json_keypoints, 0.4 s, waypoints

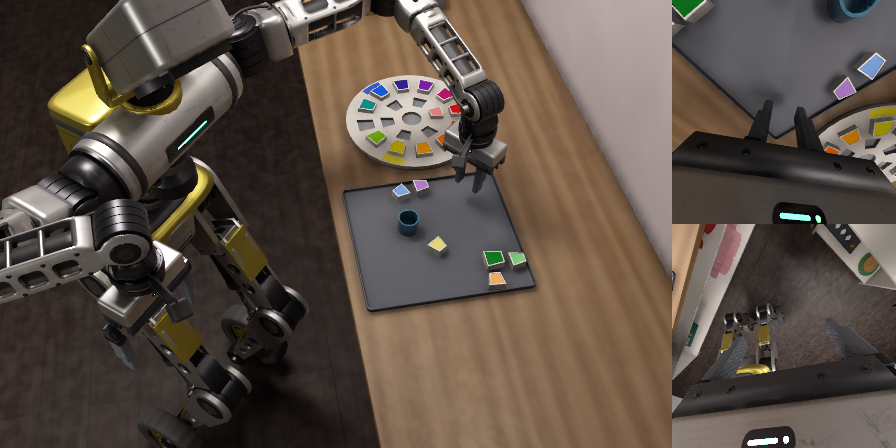R 279 -291 292, 0 0 -100, 0 -100 0, 110. L 463 360 65, 0 0 -100, -98 18 0, 31. Base. Camera 779 -609 1172, -34 52 -78, 85 52 -3
{"right": {"points": [279.1, -291.1, 412.4, 279.4, -226.2, 292.4, 279.2, -356.2, 292.5]}, "left": {"points": [463.8, 359.7, 184.7, 438.1, 364.6, 64.9, 488.5, 355.2, 64.6]}, "base": [0.0, 0.0, 0.000]}

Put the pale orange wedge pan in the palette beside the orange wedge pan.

{"right": {"points": [279.2, -291.3, 412.4, 279.4, -226.3, 292.4, 279.2, -356.3, 292.4]}, "left": {"points": [538.9, 272.9, 184.7, 517.5, 287.8, 64.8, 559.9, 259.0, 64.6]}}
